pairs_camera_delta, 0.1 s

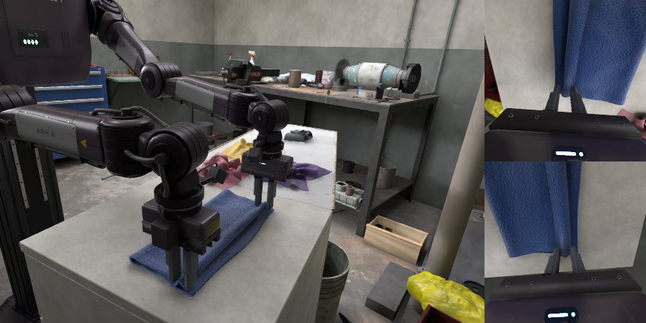R -95 180 477, -4 94 35, 88 20 -43, 20. L 52 98 723, -4 94 34, -88 -19 43, 20. Base. Camera 1160, 4 -94 -34

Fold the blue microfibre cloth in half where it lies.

R: position x=+2 y=+1 z=-1 rotation rx=-1.0 ry=+0.4 rz=-1.4 | L: position x=+3 y=+1 z=-1 rotation rx=-0.5 ry=+0.4 rz=-1.2 grip=+1 | base forward=+0 left=+0 turn_left=+0.0
